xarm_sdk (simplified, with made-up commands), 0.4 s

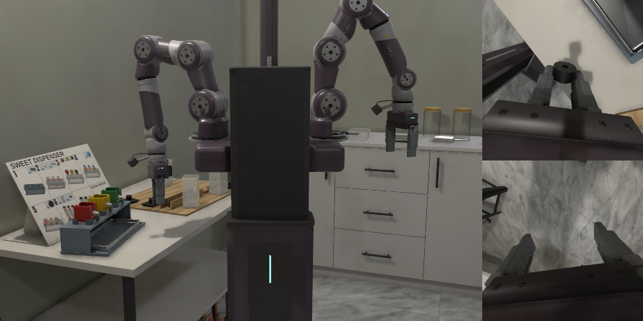R 53 -417 298, 0 0 -100, 92 40 0, 94. L 97 364 126, -16 -3 -99, 90 41 -16, 31. Base. Camera -1650 35 592, 98 3 -19, 3 -100 -1
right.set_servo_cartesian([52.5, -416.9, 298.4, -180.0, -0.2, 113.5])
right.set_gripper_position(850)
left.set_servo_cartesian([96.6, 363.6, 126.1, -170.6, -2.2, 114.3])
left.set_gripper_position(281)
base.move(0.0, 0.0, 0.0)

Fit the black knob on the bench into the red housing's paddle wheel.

right.set_servo_cartesian([52.5, -416.6, 298.7, -179.9, -0.1, 113.5])
left.set_servo_cartesian([38.3, 421.0, 142.7, -162.3, -4.2, 97.5])
left.set_gripper_position(203)
base.move(0.1, -0.1, 0.0)
